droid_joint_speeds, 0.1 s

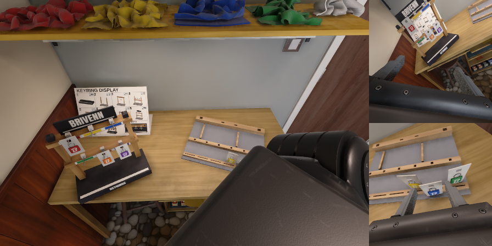R joints -43 29 -5 115 51 -46 -141, 218 -564 103, 42 -64 -64, -84 -54 0, 61. L joints -27 34 -24 139 -5 -26 150, 341 138 268, 75 -59 -30, -59 -41 -69, 110. Torso joints 927. Base. Head -45 46. Camera 107 -56 825, 49 -49 -72, -71 -71 0

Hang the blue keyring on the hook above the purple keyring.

[0.06, 0.04, 0.00, -0.15, -0.13, 0.04, 0.17, 0.44, -0.02, 0.02, 0.01, 0.00, 0.01, 0.02, 0.01, 0.00, 0.000, 0.000, 0.000, 0.00, 0.00, 0.00]
